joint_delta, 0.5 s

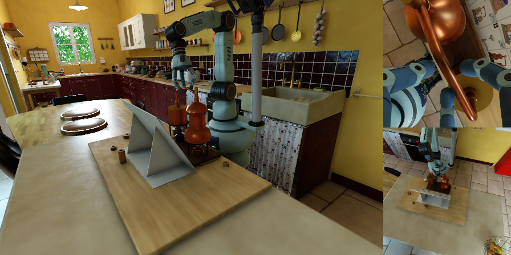R joints -11 -11 112 15 71 60, 329 127 329, 1 27 -96, 59 -78 -21, 34, tips 0 -25 146, 22 13 146, -22 13 147. Torso joints 308. Base. Camera 815 935 477, -50 -79 -34, -84 55 -4

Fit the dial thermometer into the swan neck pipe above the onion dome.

R592505422504589460522t500489500i510505500m490505500
